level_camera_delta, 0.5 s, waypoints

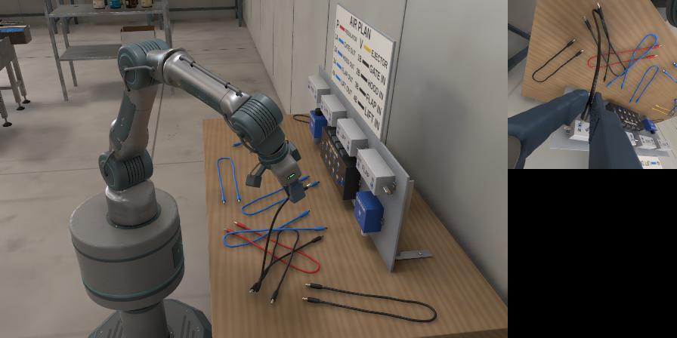R 85 574 887, 34 88 33, -43 -17 89, 9. Base. Camera 1663, -1 50 87, 100 1 0

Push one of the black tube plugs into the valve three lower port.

R487345495502494459497
